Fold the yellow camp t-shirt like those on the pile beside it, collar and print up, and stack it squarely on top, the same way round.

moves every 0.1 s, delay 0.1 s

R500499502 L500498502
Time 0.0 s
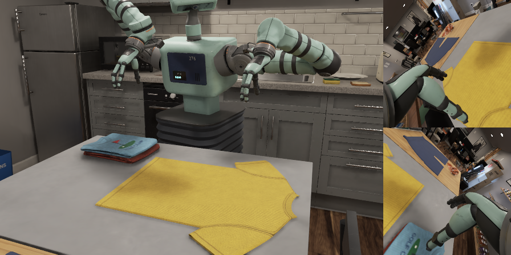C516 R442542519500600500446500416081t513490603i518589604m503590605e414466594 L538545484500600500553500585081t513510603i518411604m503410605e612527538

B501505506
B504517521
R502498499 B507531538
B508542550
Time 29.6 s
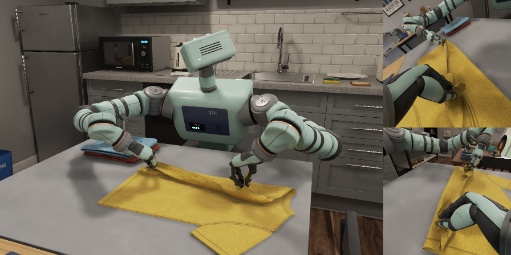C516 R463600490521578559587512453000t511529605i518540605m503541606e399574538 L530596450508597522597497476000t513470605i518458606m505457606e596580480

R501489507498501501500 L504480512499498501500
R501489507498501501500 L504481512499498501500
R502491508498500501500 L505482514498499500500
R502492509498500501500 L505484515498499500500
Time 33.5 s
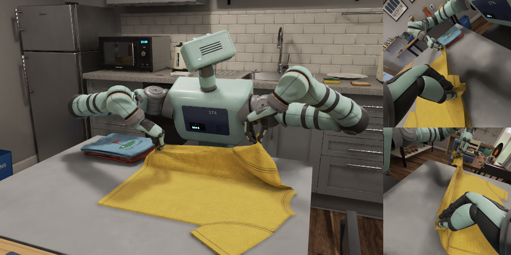C516 R468593507516588545584512447000t511529605i518539605m503541606e391569549 L543581480503599510599498486000t513470605i518458606m505457606e623569500

R499508502502500500500 L500513499502499499500
R499506501502500500500 L498510497504499498500
R499504499502501499500 L497508494504499498500
R499503498503501499500 L497507491504499498500
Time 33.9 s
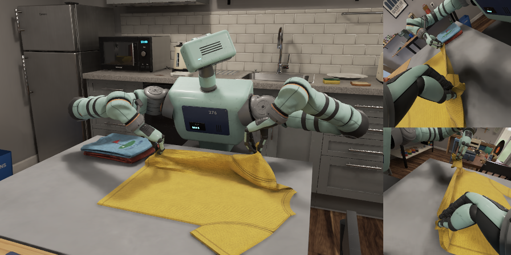C516 R468597507517586548584513447000t511529605i518539605m503541606e391571549 L543587479505599515599497487000t513470605i518458606m505457606e622572499

R498502497503500499500 L496506490504499498500
R497501495503500499500 L496505491504499498500
R497501495503501499500 L496505492504499498500
R498500495503501500500 L496506492504499498500
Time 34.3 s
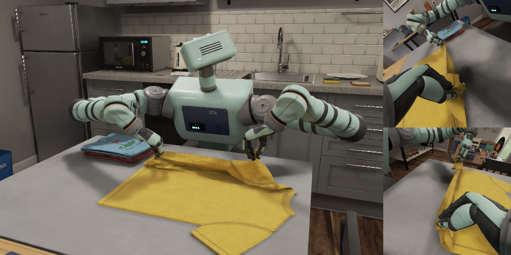C516 R467598505519584552584514447000t511529605i518539605m503541606e392572548 L541590475508597522599495488000t513470605i518458606m505457606e618574495

R498500495503501500500 L497506492504499498500
R497500496503501499500 L497505492504499498500i496526485
R497500497503500499500 L497505493504499498500
R498500496503500499500 L496505493504499498500
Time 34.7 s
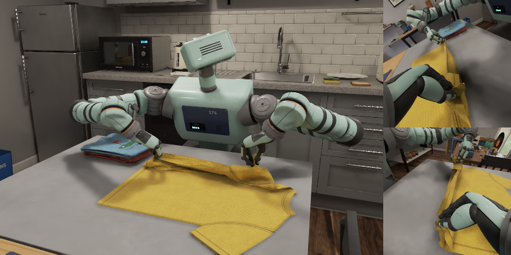C516 R466599502520581556583516446000t511529605i518539605m503541606e393572546 L540593471510595528599493489000t513470605i518458606m505457606e614576491

R498500496502500499500 L497504493504499498500
R498500497502501499500 L497504493503499498500
R498500497503501500500 L497504493503499498500
R498500497503500500500 L497503494503499498500
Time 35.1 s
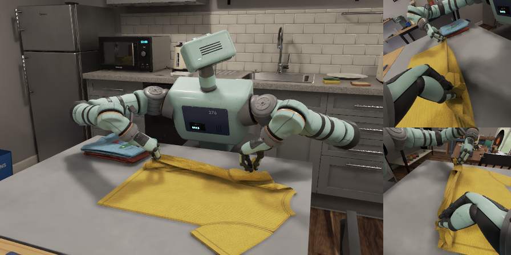C516 R465599500522578559583517447000t511529605i518539605m503541606e394573545 L538596467513593534599490490000t513471605i518458605m505457606e611577488

R498499497502500499500 L498503494503499498500
R499499498502500499500 L498502494503499499500
R499499498 L497502495502500499500
R499499498501500500500 L498501496502500499500
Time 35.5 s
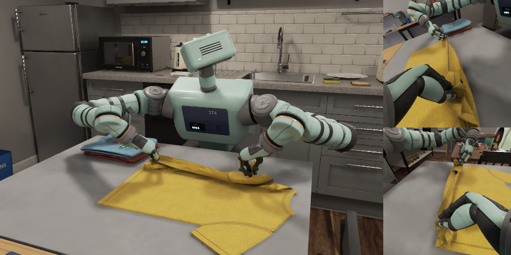C516 R465599499522575562583518447000t511529605i518539605m503541606e395573543 L537598464514591540599489490000t513471605i518458605m505457606e607578486

R499499500501501500500 L499500498
hold
R499498502500500500500
hold
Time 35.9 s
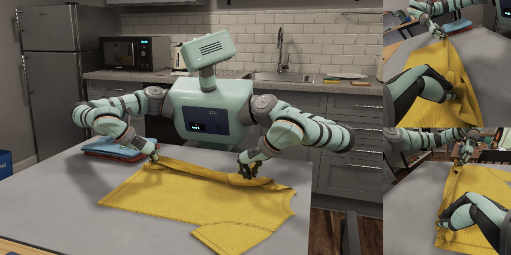C516 R465599498523575562583519447000t511529605i518539605m503541606e395573543 L537598463515590541599488490000t513471605i518458605m505457606e607578486

R500499501
hold
R500499501
R500499501 L500498500
hold
L500499501
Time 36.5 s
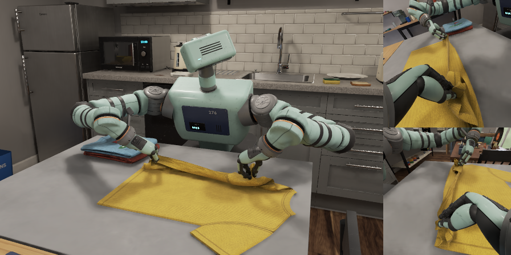C516 R465599498523575562583519447000t511529605i518539605m503541606e395573543 L537598463515590541599488490000t513471605i518458605m505457606e607578486

hold
hold
R499499500 L498499499500499499500
R499499500501500500500 L497499496501499499500
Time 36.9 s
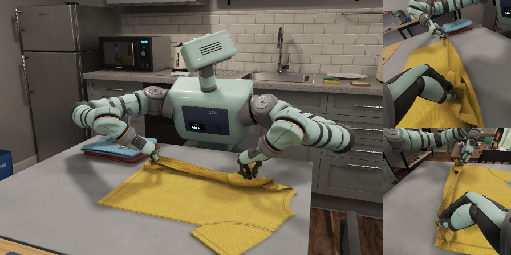C516 R465600498523575562583519447000t511529605i518539605m503541606e395573543 L537598463515590541599488490000t513471605i518458605m505457606e606578485

R499500500 L496499495501499499500
R498500499 L495500495501499499500
R498500499501501500500 L495500494501499499500
R499499499 L495499494501499498500
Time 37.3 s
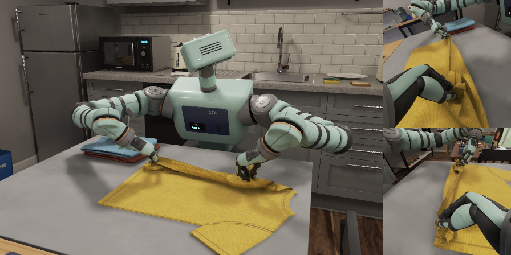C516 R464600497523574563583519447000t511529605i518539605m503541606e396574542 L535599460515589543599487492000t513471605i518458605m505457606e603578483

R499499500 L496499495
R498500500501500500500 L496499496500499499500
hold
L500499500
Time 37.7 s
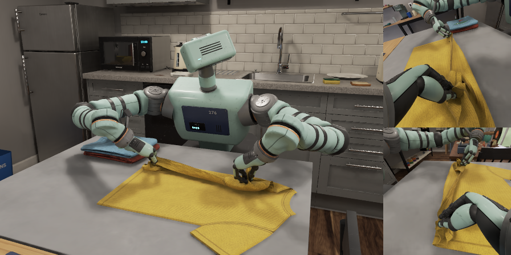C516 R463600496523573564582520447000t511529605i518539605m503541606e396574542 L533599458517588544599485493000t513471605i518458605m505457606e600578482

hold
hold
R500498501
hold
hold
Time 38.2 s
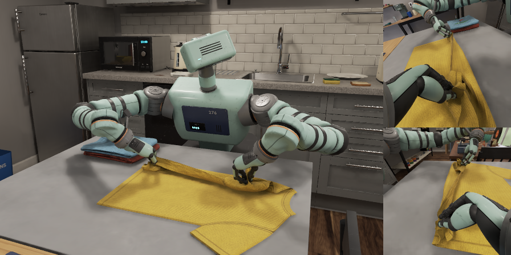C516 R464600496523573564582520447000t511529605i518539605m503541606e396574542 L533599458517588544599485493000t513471605i518458605m505457606e600578482

R500498502
hold
R500498501
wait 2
Rt506537481i497480488m502488493 Lt505464481i497522487m500510493
Rt503517493i499498498m501503498 Lt502484493i499504497m499496498
Rt502492499i500520501m501518499 Lt500510499i500483500m500482500
Rt502481500i500525501m500522500 Lt501520500i500475500m501478500
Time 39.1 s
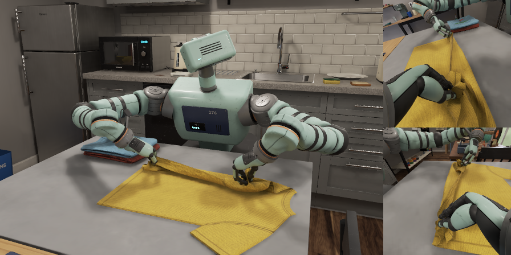C516 R464600496523573564582520447001t511530605i518542605m503544606e396574542 L533599458517588544599485493002t512469605i518456606m502454605e600578482

Rt501477500i500524500m501519499 Lt501524500i499474499m502482500
Rt500485500i500516499m500514499 Lt500515500i500485500m501488500
Ri500506499m500507499 Lt500505500i500495500m500495500
Rt500499500m500503500
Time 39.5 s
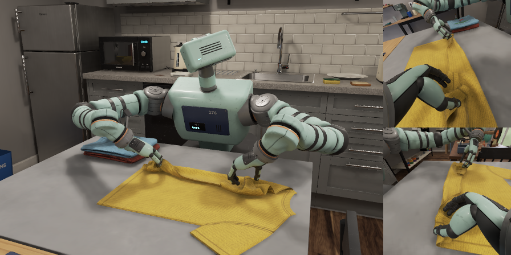C516 R464600496523573564582520447043t513511605i518567605m503566605e396573542 L533599458517588544599485493045t513490604i518431605m504433605e600578482

Lt500499500i500501500
Rt500501500
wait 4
R498499498498500500500 L498499498499499500500
R495501493496500501500 L496500492497499501500
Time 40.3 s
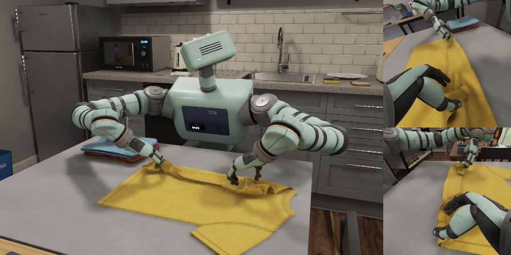C516 R463600496523573564582520447044t513511604i518568605m503568605e396574542 L533599457517588544599485493044t513489605i518432605m503432605e600578482

R493502489494500502500 L495500488495499502500
R493501487493500502500 L494500485494499502500
R493500486492500503500 L493499484494499502500
R492499486491500504500 L493498484493498502500
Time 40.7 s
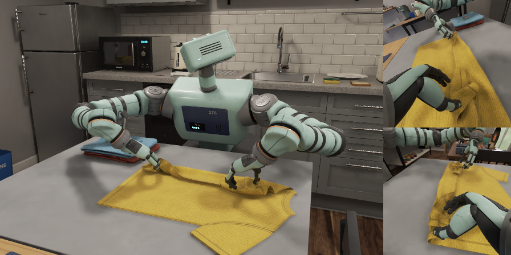C516 R461601490521579557582517445044t513511604i518568605m503568605e397574540 L531600451514592538599487496044t513489605i518432605m503432605e596579480

R492497486490501504500 L493497484491497502500
R493496486488501505500 L494496484490497502500
R494495487487501505500 L494495485490496503500
R494493488488501505500 L494493486489496503500e493507498
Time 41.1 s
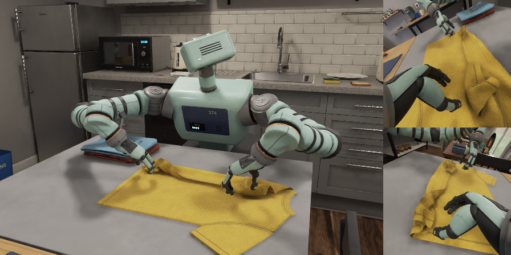C516 R457601483516589543580514442044t513511604i518568605m503568605e397573540 L528600443509596526599490501044t513489605i518432605m503432605e594580479

R495491489489501505500 L495492487490495502500
R495489490489501505500 L495490489491494502500
R495486491489501504500 L496487491492493502500
R496483493490501504500 L497485492493493502500
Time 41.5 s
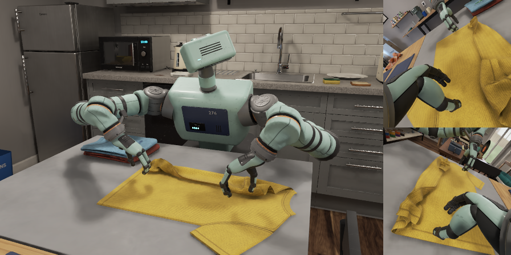C516 R455598477510596527579509439044t513511604i518568605m503568605e397571541 L525596436505599513599494511044t513489605i518432605m503432605e593581479

R497481494491501504500 L497483493494493502500
R497480494492501503500 L497482494494493502500
R497480495492501503500 L498482496494494501500
R498481497493501503500 L498483497495495501500
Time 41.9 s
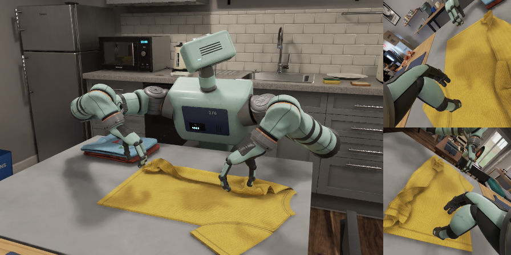C516 R453590473506599514577505437044t513511604i518568605m503568605e397567541 L524590432501600504598498522044t513489605i518432605m503432605e593578479

R499486499495501502500 L499487499497497501500
R499493500 L500493500
L500497501
hold
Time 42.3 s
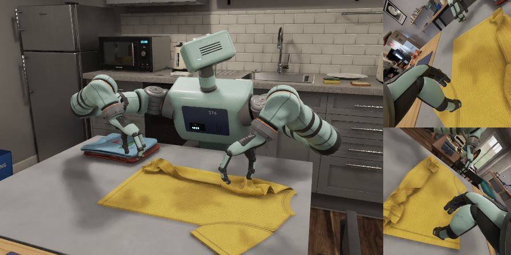C516 R452586472503600508577503436044t513511604i518568605m503568605e397565541 L523586431500600500597500525044t513489605i518432605m503432605e593577478

hold
R502498505499504500500t500505500i500495500m500495500 L502498507498501501500t500495500i500505500m500505500
R503498509499507500500e495495507 L504498513497502501500
R504498511499509501500t500505500e495494508 L506498516496504501500i500505500m500505500
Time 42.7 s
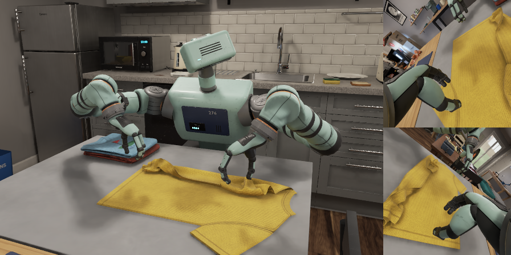C516 R453586473504600507574502433040t513513605i518566605m504565605e395564543 L524586433499600498597501524040t513487605i518434605m503434605e596577480

R504498511499510501500t500504500m500499500 L506499517496504501500t500496499m500502499
R504499511499511501500t501515497i500491499m500496499 L506499518496505501500t501485497i500510498m500505499
R504500511499511501500t500503499i500498500m500499500 L506500519495505501500t500498500i500503500m500501500
R504500513499512501500t501513497i500491499m500495499 L506500519495505501500t500490498i500508498m500505499
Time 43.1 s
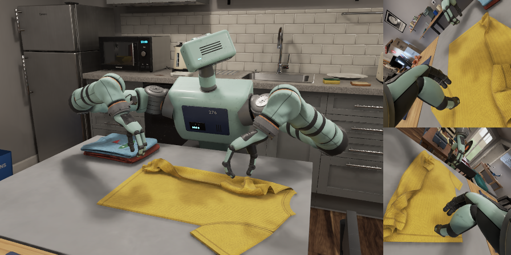C516 R455586477503600505562502422026t513522604i518559605m504562605e393561547 L526586440498600492598504518025t513478603i518442605m503439605e602579483

R505499514499513501500t499493501i500503501m500501501 L507499520495506501500t499507502i500496501m500499501
R505499514498513501500 L507499520495506501500t499506501e511509508
R506499514498513501500 L508500520495506501500
R506500514499514501500 L507501520495506501500
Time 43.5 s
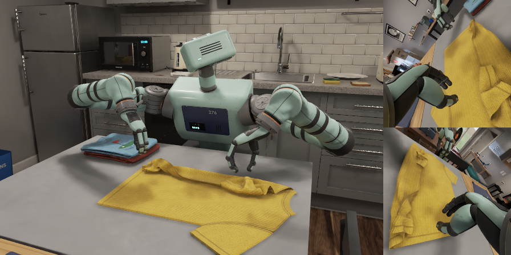C516 R457586483502600502546501411029t513520604i518560605m504561605e391558551 L529586448495598483599507509029t512481605i518440605m503439605e609582488

R505500513499514501500i500501500 L507500520494506501500
R505500513499513501500 L507500519494506501500
R505500514499513501500 L506502519494505501500
R505502514500513501500 L506504518494505501500
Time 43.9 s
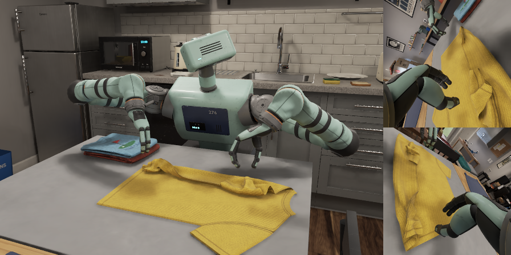C516 R459587488501600500526500403032t512517604i518561605m504562605e391553552 L532587456491596475600509499032t512483605i518439606m503439606e615584493

R505504513500512500500 L507505517494505501500
R505506512500511500500 L506507516494505501500
R504506511500511500500 L505509515494504500500e505518510
R504506511501511500500 L505509514494504500500
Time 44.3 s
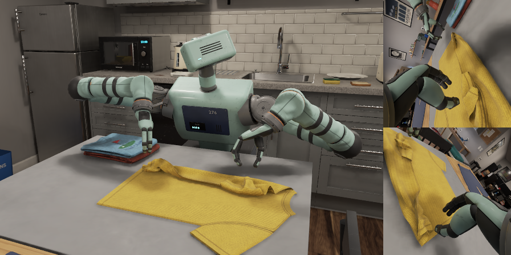C516 R461590494500600499508499400032t512517604i518561605m504562605e392550551 L535590463488593466599510491032t512483605i518439606m503439606e619590499

R504507511501510500500 L504509513495504500500
R504506509500508500500 L504508511496503500500
R503505508500507500500 L503507510496503501500
L502503506
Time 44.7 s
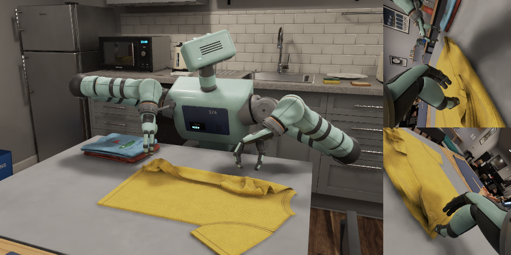C516 R463593497500600500494500400032t512517604i518561605m504562605e394548549 L536595468486590459598509485032t512483605i518439606m503439606e621596504

R500500502500501500500
hold
hold
R502501502 L499501500
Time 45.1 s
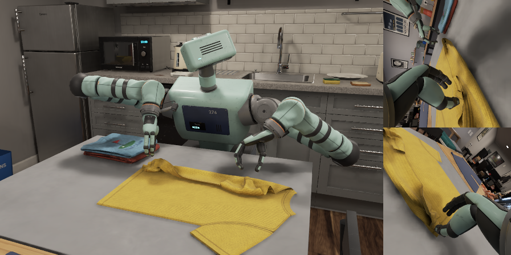C516 R463594498500600500491500400032t512517604i518561605m504562605e395548549 L537595468485590458598510484032t512483605i518439606m503439606e622597504

R504504502 L499504499
R505506501 L500506498
R505507501 L500507498
R503508501 L499507498500500499500
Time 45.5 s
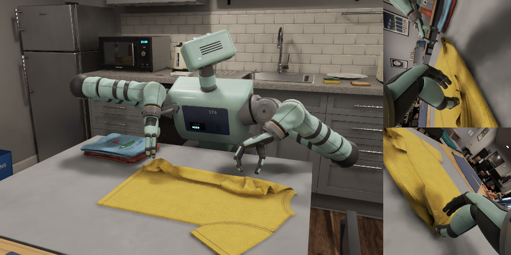C516 R464596498500600500491500400032t512517604i518561605m504562605e396550546 L537598467485590459598510484032t512483605i518439606m503439606e621599505

R501509501 L499507498
R500509501 L499507498
R500509501 L499507497
R500508500 L499506498
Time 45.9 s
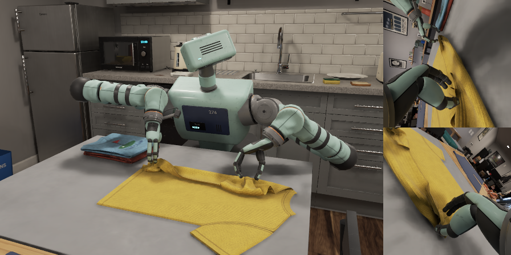C516 R465601498500600500491500400032t512517604i518561605m504562605e396552545 L536602466485590459598509484032t512483605i518439606m503439606e620602505

R499506499 L499505498
R499503500
hold
hold
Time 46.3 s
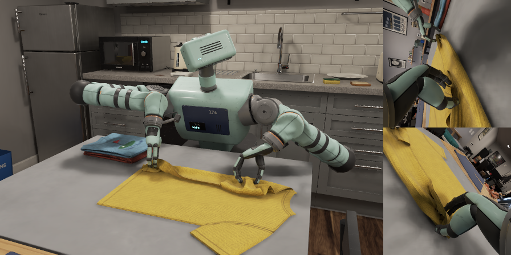C516 R465604498500600500491500400032t512517604i518561605m504562605e396554545 L536604465485590459598509484032t512483605i518439606m503439606e620603506

hold
Ri500499500m500499500 Lt500498500i500501500m500501500
Rt500505500i500494500m500495500 Lt500494500i500506500m500506500
hold
Ri500494500m500495500 Lt500495500i500506500m500506500
Rt500504500i500494500m500495500 Lt500495500i500506500m500506500
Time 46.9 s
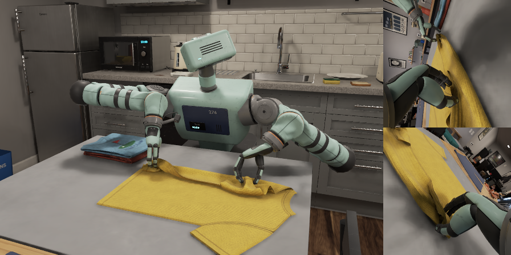C516 R465604498500600500491500400024t512521604i518557606m504558605e396554545 L536604465485590459598509484022t512478605i518444606m503444606e620603506

Rt500503500i500494500m500495500 Li500506500m500506500
Rt500503500i500494500m500495500 Lt500496500i500506500m500506500
Rt500504500i500494500m500495500 Lt500495500i500506500m500506500
Ri500494500m500495500 Lt500495500i500506500m500506500
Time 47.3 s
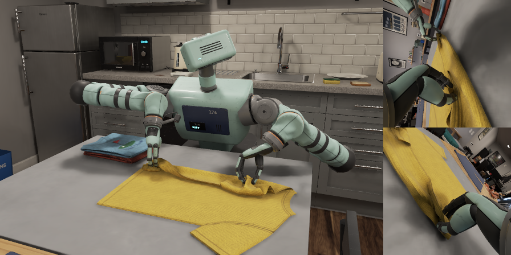C516 R465604498500600500491500400015t512524604i518550606m504552605e396554545 L536604465485590459598509484011t512474605i518450606m503450606e620603506

Rt500504500i500493500m500495500 Lt500495500i500507500m500506500
Rt500504500i500493499m500494500 Lt500495500i500507499m500507499
Rt500504500i500493498m500494499 Lt500495500i500507498m500507499
Rt500504500i500494498m500494500 Lt500494500
